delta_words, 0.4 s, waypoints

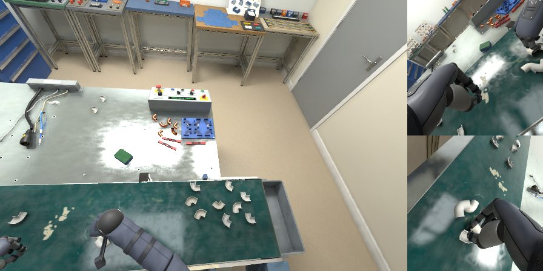R -265 820 55, 22 97 2, -97 22 -1, 4, tips 15 33 125, 16 61 125, 7 43 74, -10 40 66, -21 39 59. L -493 720 -7, 2 100 6, -11 6 -99, 0, tips 14 -39 124, 19 -50 125, 6 -44 68, -10 -41 61, -22 -40 55. Base. Camera 1011, 11 83 55, 99 -13 0

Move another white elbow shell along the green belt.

R right 5 down 11 away 4 cw 3 close 1t500500500i500501500m500500499r500500500l500500500 L right 0 open 1t500497499i500498500m500500499r500499500l500500500 B500500500
